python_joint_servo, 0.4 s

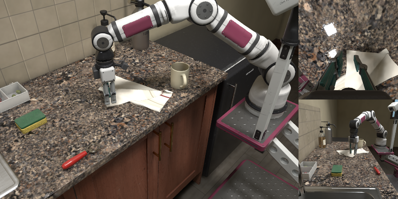R joints -41 49 19 61 -15 72 -7, 729 507 47, 0 0 -100, 91 -42 0, 32. Torso joints 350. Camera 15 989 669, 57 -56 -60, -71 -71 -1
arm.servo_j([-0.713, 0.859, 0.332, 1.065, -0.264, 1.254, -0.120])
arm.gripper.move(0.032)
torso.move(0.350)

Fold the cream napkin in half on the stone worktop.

arm.servo_j([-0.715, 0.864, 0.330, 1.067, -0.266, 1.243, -0.116])
